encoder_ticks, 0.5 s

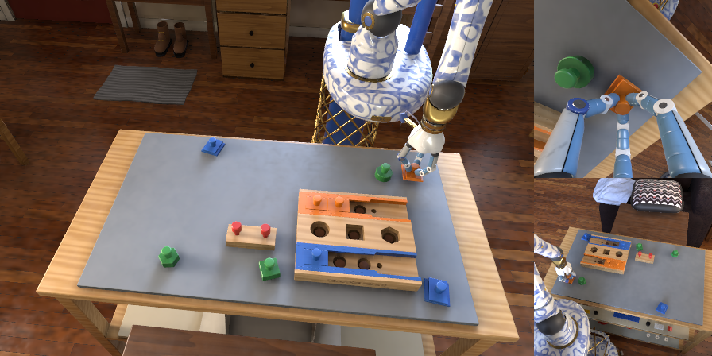R joints -40 32 -23 129 31 24 -103, 390 123 52, 1 0 -100, -9 100 0, 12, tips 0 -14 145, 11 7 146, -12 7 145. Torso joints 538. Base. Camera 1153 -220 843, -65 -6 -76, -10 99 1
1588,2411,1788,3517,2401,2316,877,12,0,-14,145,11,7,146,-12,7,145,538,0,0,2048

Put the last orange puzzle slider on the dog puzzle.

1556,2403,1696,3469,2404,2402,1051,0,0,4,135,-12,-7,128,12,-7,129,538,0,0,2048
